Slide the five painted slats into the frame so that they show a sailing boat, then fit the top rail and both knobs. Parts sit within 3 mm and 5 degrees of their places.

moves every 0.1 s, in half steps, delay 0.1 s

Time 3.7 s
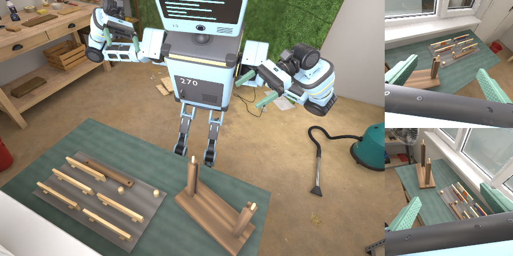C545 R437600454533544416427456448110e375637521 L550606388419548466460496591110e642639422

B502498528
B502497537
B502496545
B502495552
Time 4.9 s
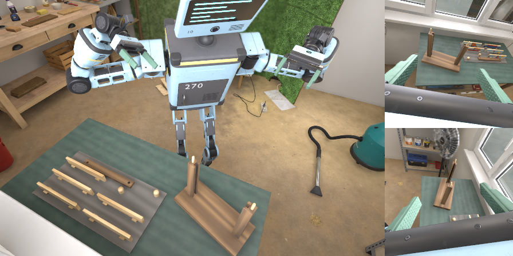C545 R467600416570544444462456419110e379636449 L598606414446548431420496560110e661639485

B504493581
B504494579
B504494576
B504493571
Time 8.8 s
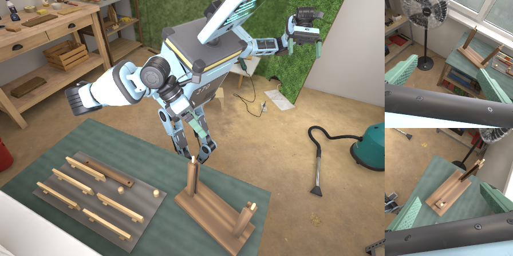C545 R511625364558580484518468407110e413616390 L627606463489548413401496510110e643639560

R420564434507514521500
R408564438507516521500
R396564445506518520500
R383562451508518519500
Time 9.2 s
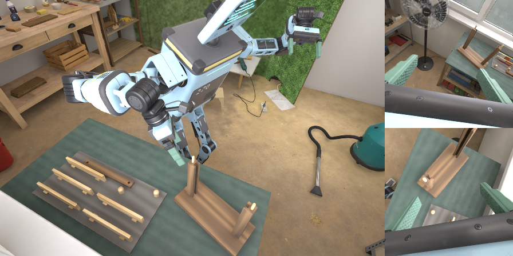C545 R494638350543589483513476404110e408610398 L627606463489548413401496510110e643639560

R375562460508518519500
R366562470509520518500
R361560481509522518500
R356558493508522516500
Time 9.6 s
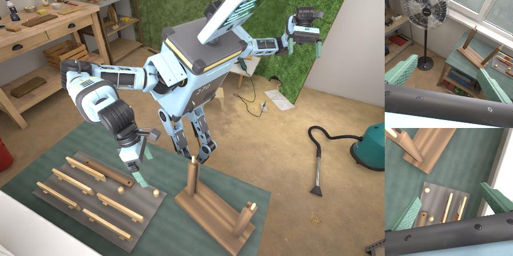C545 R468651341529594484502483402110e403604409 L627606463489548413401496510110e643639560

R353554506508522514500e483492550
R353550517509522513500
R358548528509520513500
R363544537509520513500
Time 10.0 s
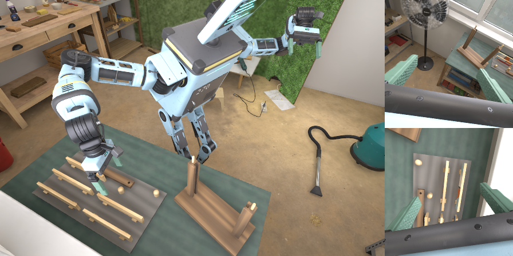C545 R437663341517598487487489401110e400602420 L627606463489548413401496510110e643639560

R371540546508520511500
R379536553509518509500
R388532558509516509500
R398528559509516509500
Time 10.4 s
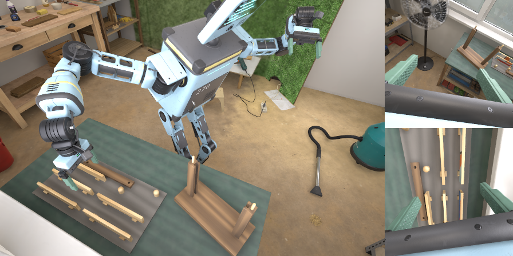C545 R409673351509599491473494404110e398600430 L627606463489548413401496510110e643639560

R409526560506514508500
R422522558506512506500
R433518554507510505500
R446516547506510503500
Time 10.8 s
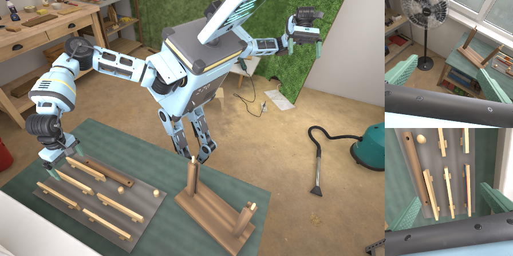C545 R389678363503600496464497407110e397600438 L627606463489548413401496510110e643639560

R458514540505508504500
R469510530504506503500
R479506520
R490502510501502502500
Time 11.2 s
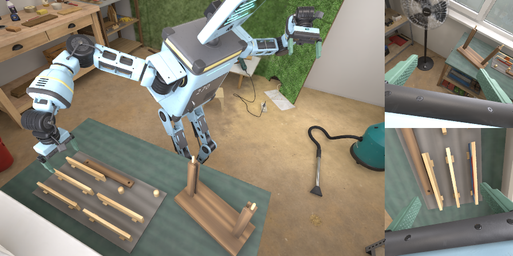C545 R379681372501600499458500409110e397599442 L627606463489548413401496510110e643639560

hold
hold
R491516482500498500460
R478532464500498500460
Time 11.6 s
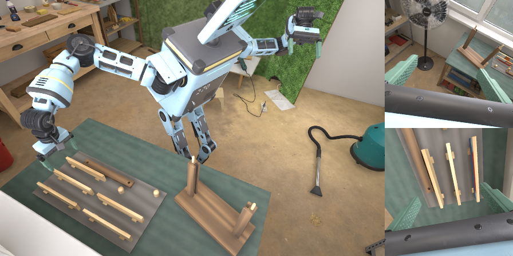C545 R378682374500600500457500410110e397599443 L627606463489548413401496510110e643639560

R467550443500498500460
R462558432500496500460
R462562429500496500460
R464558433500498500471
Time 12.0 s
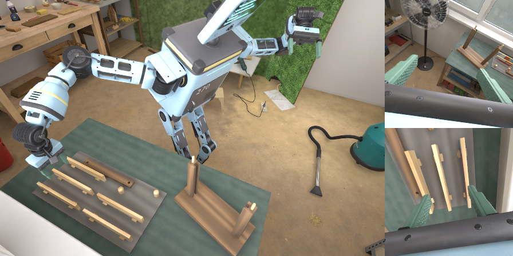C545 R371691363500600500459500409061e395608430 L627606463489548413401496510110e643639560

R472546447
R480530463499498503500
R488514482
R496504493
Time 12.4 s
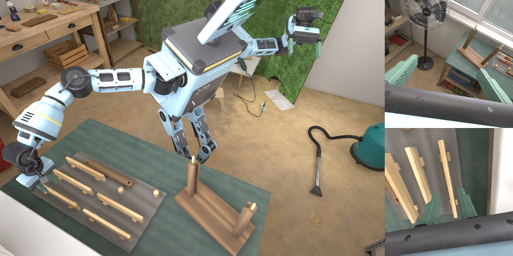C545 R365701351500600500460500408032e397619416 L627606463489548413401496510110e643639560

R499500498500500500500
R500500500
hold
hold
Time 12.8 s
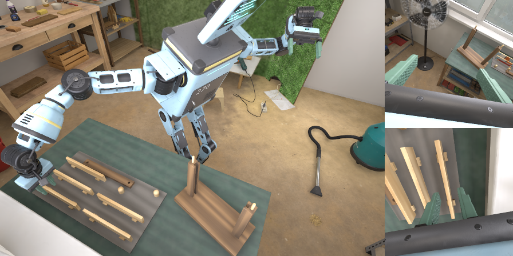C545 R364702350500600500461500408032e397619414 L627606463489548413401496510110e643639560

hold
R495512507500502500500
R487526514499504498500
R483538518499506498500
R483540518498506501500e494524510
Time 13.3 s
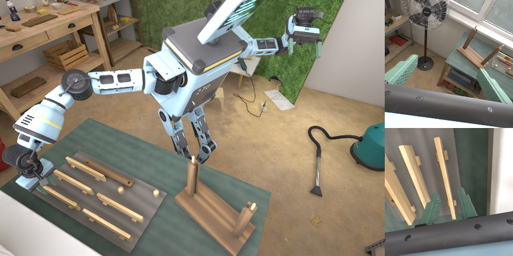C545 R363704352500600500459500409032e397621415 L627606463489548413401496510110e643639560

R486534516498504501500
R489524513
R493512508500502500500
hold
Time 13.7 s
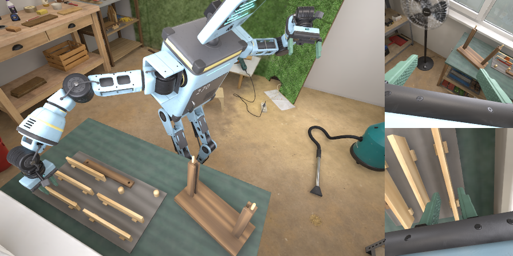C545 R360712356500600499456499410032e396625416 L627606463489548413401496510110e643639560

hold
hold
R507520496
R514540492
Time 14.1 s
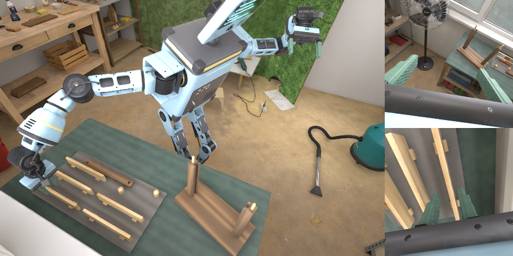C545 R360712356500600499456499410032e396625416 L627606463489548413401496510110e643639560

R516550492
R509550495
R504546498
R499538498
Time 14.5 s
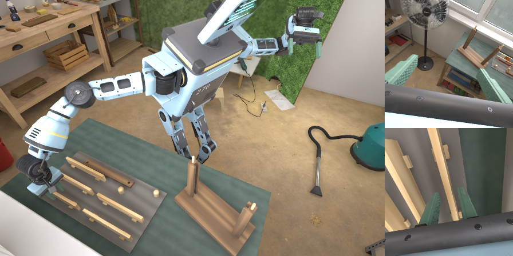C545 R362723355500600499456499410032e397630413 L627606463489548413401496510110e643639560

R499522498
R500506500
hold
hold
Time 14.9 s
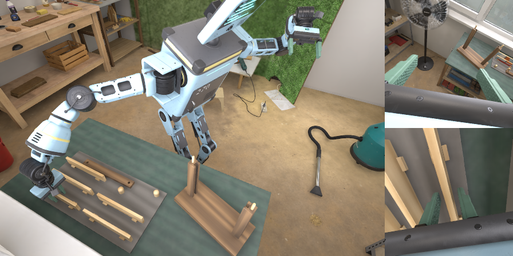C545 R362727355500600499456499410032e398633411 L627606463489548413401496510110e643639560

R500480500
R500462500
R501450502
R501446502
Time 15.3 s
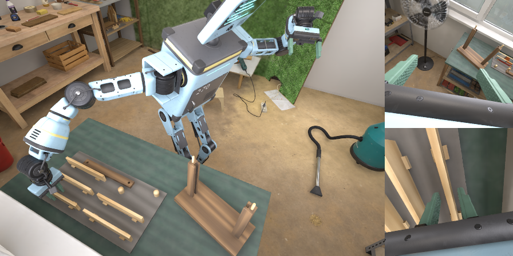C545 R362722355500600499456499410032e397630412 L627606463489548413401496510110e643639560

R500452500
R500462500
R500480500
hold
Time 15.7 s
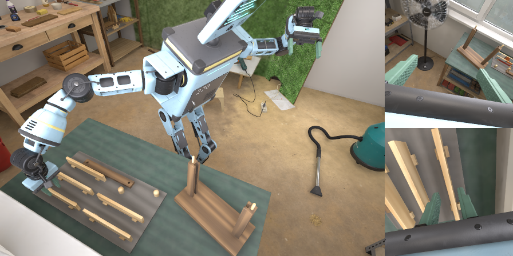C545 R362712355500600499456499410032e396624415 L627606463489548413401496510110e643639560

R500500500
hold
R502504499
R505520497
R509540495e502526490
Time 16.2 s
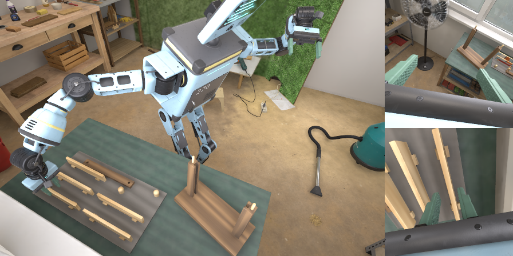C545 R363713355500600499456499410032e396623415 L627606463489548413401496510110e643639560

R506550494
R504552495
R502546499
R502538499
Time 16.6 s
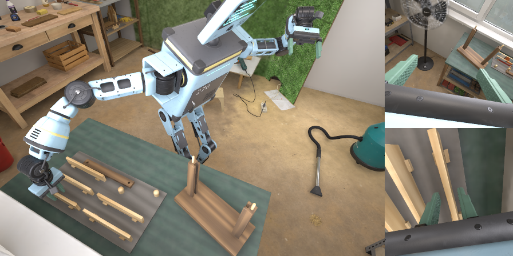C545 R364723354500600499456499410032e397629412 L627606463489548413401496510110e643639560

R500520500
hold
R500500500
hold
R500500500500498500468
hold
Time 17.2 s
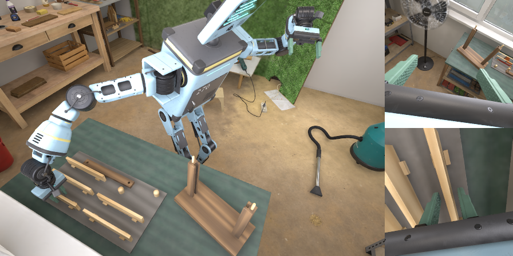C545 R364727354500600499456499410032e398632410 L627606463489548413401496510110e643639560

hold
hold
R500496500
R500474500
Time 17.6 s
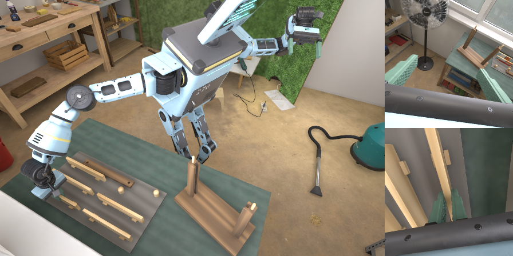C545 R364727354500600499456499410011e398632410 L627606463489548413401496510110e643639560

R501448502
R503420501500502500500
R510404502e491446534
R533404498500502500500
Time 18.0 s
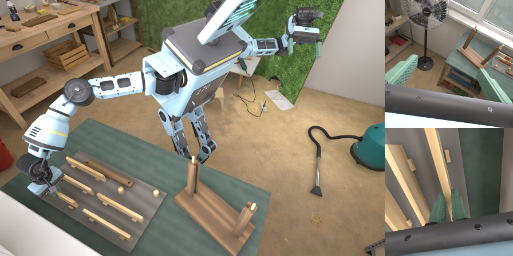C545 R364717354500600499456499410011e397626414 L627606463489548413401496510110e643639560

R557412497500504500500
R579428494
R591444492500506500500
R598454493500506500500e507458512
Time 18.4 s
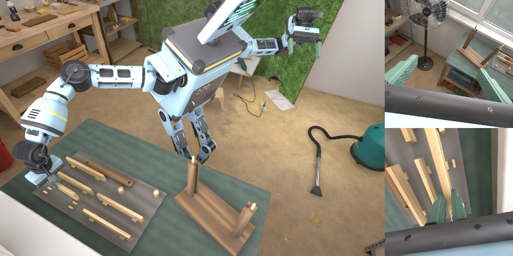C545 R375698353500600499454499411011e397612421 L627606463489548413401496510110e643639560

R598456493502506499500e508464507
R600458492502506499500e510468502
R603460493500506500500e512470496
R603458493500506500500e512472493
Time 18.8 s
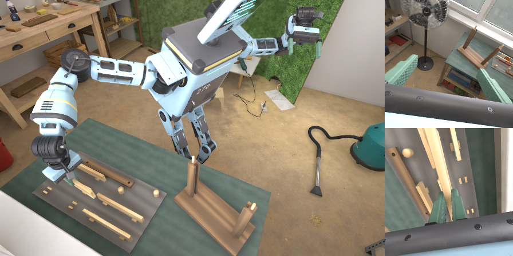C545 R396688351499600500450500413011e399603422 L627606463489548413401496510110e643639560

R601456494500506500500e514476488
R600458492500506500500e515482481
R600458492500506500500e515486476
R603458493502508499500e516490471
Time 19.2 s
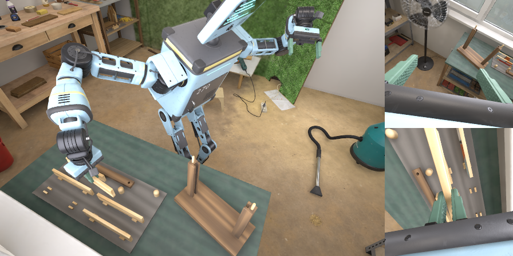C545 R418679350499600500446499416011e402598420 L627606463489548413401496510110e643639560

R603458493502508499500e516494466
R602458491500506500500
R600456492500506500500
R601458494501506502500
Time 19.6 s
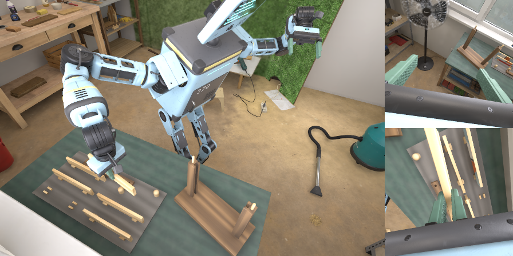C545 R440669348498600501442500418011e405596413 L627606463489548413401496510110e643638560

R601458494501506502500
R602458491502506499500
R600458492501506497500
R592462494500506500500
